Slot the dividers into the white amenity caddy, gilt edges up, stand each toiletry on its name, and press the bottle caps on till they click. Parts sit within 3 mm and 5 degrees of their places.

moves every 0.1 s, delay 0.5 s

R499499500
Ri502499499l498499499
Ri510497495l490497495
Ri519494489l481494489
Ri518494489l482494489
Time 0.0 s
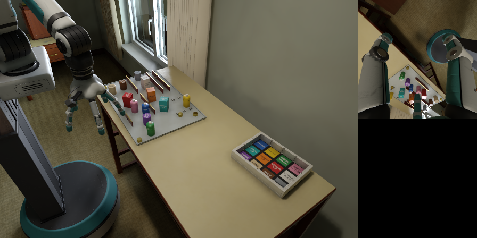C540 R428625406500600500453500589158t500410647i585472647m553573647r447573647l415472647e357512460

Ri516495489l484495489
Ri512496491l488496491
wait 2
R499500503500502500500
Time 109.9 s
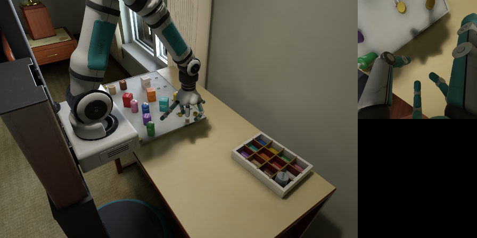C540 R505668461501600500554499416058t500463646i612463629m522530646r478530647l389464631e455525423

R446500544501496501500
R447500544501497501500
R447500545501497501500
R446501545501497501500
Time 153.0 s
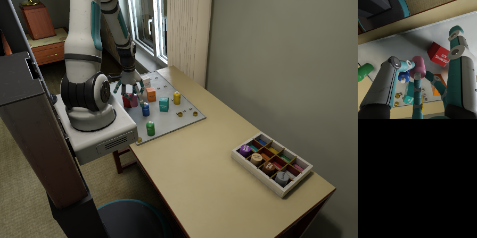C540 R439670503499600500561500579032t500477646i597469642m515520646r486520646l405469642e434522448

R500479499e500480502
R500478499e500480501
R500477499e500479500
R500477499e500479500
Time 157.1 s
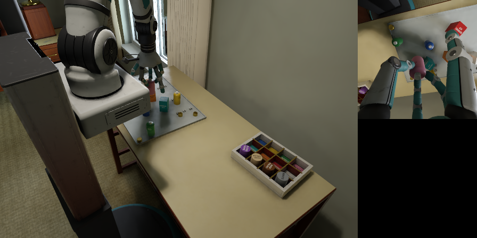C540 R469640484499600500554500584032t500477646i591470645m515520646r486520646l411471645e456487439

R560507467499501499500
R559507468
R560507468500501499500
R560507467500502499500
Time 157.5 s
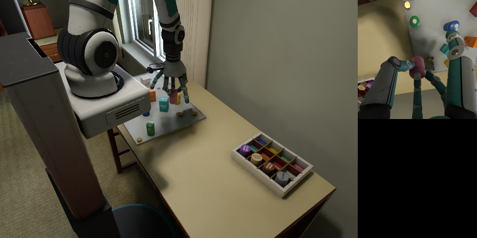C540 R498644468499600501556500583032t500477646i591471644m514520646r486520646l411471645e474489433

R560507467
R560507467499501499500
R560507468
R560507468499501499500
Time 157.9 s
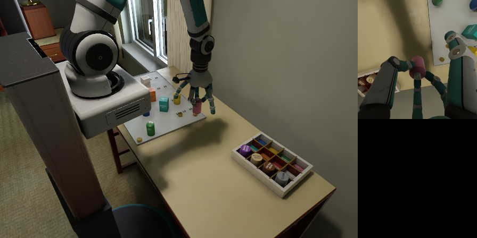C540 R521647457499600501556500583032t500477646i589471644m514520646r486520646l411471645e486493429

R560507468
R560507468500501499500
R560507468
R559507468500501499500
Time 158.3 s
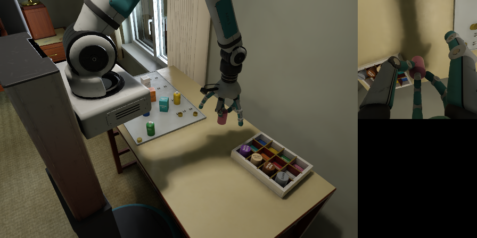C540 R547650443499600501558500581032t500477646i590471644m514520646r486520646l411471645e500501421

R559507468
R558508469500501499500
R554508471
R549508474
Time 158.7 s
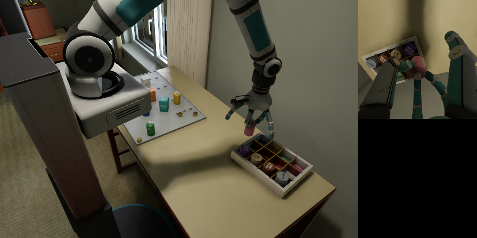C540 R573654430499600501559500581032t500477646i590471644m514520646r486520646l411471645e512512413

R539507479499501498500
R527507485
R514507493
R504507498
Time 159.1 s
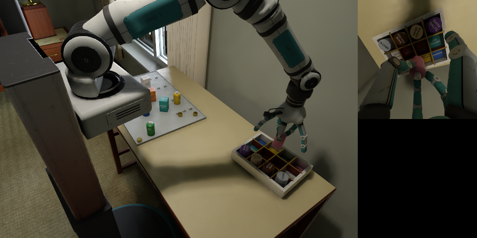C540 R600658416499600501560500580032t500477646i590471644m514520646r486520646l411471645e523529406

R500504500
R499501500
hold
R498499500
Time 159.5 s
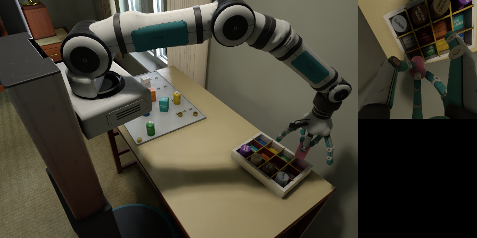C540 R617662407499600500561500580032t500477646i590471644m514520646r486520646l411471645e529548401

hold
hold
hold
hold
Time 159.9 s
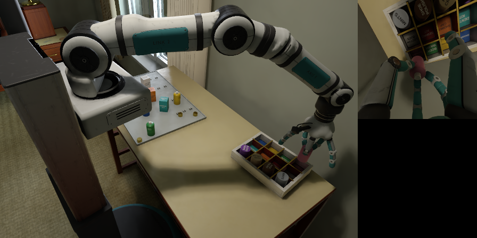C540 R619664406500600500561500579032t500477646i590471644m514520646r486520646l411471645e529552400

R498498501
R497498501
R497498501
Rt501515492i499500501r509491494
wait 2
R498507499
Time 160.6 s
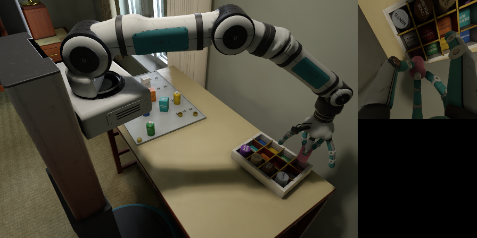C540 R619664406500600500561500579032t500477646i590471644m514520646r486520646l411471645e529552401

R498516498
R498522498
R499523499500500500500
R499521500
R499516500
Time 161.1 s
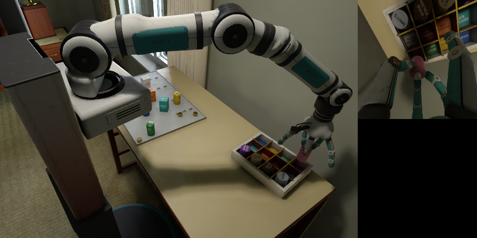C540 R618664406500600500561500579032t500477646i589471645m514520646r486520646l411471645e529551401

R499509500
R498505500
R499501500
hold
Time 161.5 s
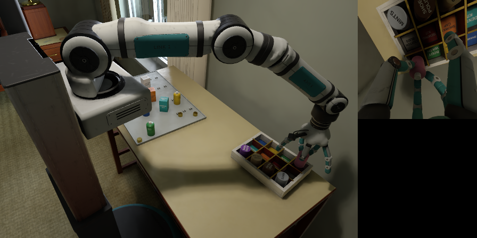C540 R618674406499600500561500579032t500477646i589471645m514520646r486520646l411471645e530562400

hold
R499500500
R499501500
R499502500
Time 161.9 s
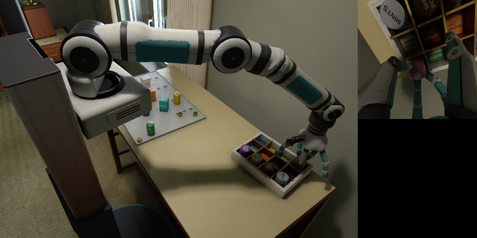C540 R618679406500600500561500579032t500477646i589471645m514520646r486520646l411471645e530565400

R499501500
hold
hold
Rt501511495m493490495r506493496
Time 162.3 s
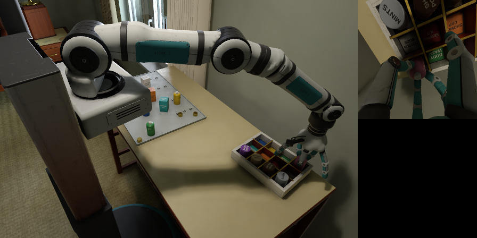C540 R619679406500600500561500579032t500477646i589471645m514520646r486520646l411471645e530565400

Rt500504499m498497499r502497499
Rt500499500m500501500r500501500
hold
Rm500501500r500501500
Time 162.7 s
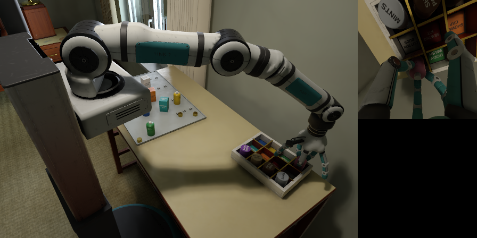C540 R619680406500600500561500579032t500477646i589471645m515520646r486520646l411471645e530567400

R499498500t500499500r499501500
R498491500t500497500m502502500r498502500
R497483501t500492500i508497496m505506500r495506500l492497496
R490474504t500491500i515495491m505507500r495506500l487496492
R479469507i516495490l487496492
R467473511500501500500i514495490l487496491
R459482514i510497492
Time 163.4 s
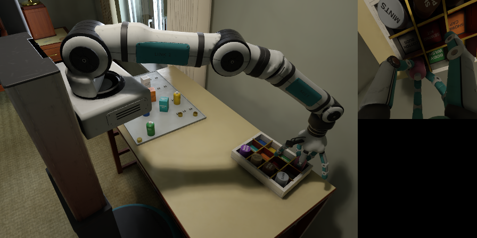C540 R619680406500600500561500579037t500474646i589471645m516522646r485522646l411471645e530565400

R453488517500502501500i507498494l493498494
R446492519500503501500i505499496l494498495
R440496521500503501500
R437498522500502501500
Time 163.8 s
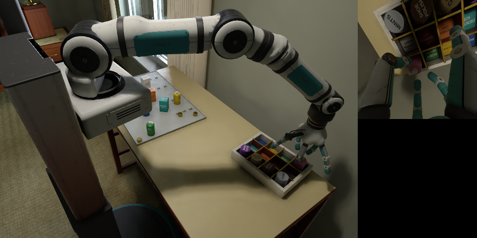C540 R613669408500600500561500579053t500465646i603467637m520528646r480528646l398467638e528545402

R437500521500503501500
R438500521500503501500
R439500521501503501500
R439500521501504500500
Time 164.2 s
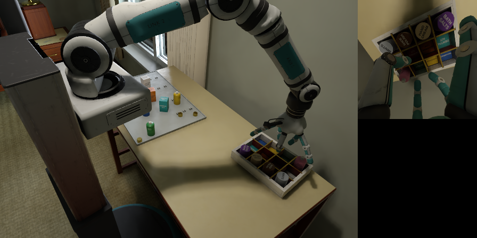C540 R595665414500600500563500577054t500465646i611464630m521529646r480528646l390464631e523530405

R438501521500504500500
R438501521500503501500
R439501521500503501500
R439500521500504501500
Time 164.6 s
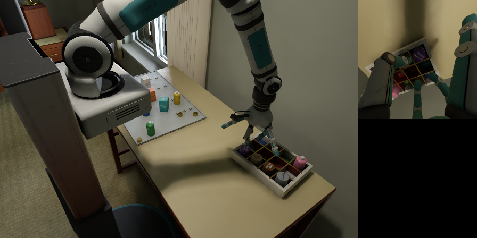C540 R568665423500600500567500575054t500465646i613464629m521529646r480528646l387463629e515516412

R439500521501504500500
R439501520501503500500
R439501520500503501500
R439500521500503501500
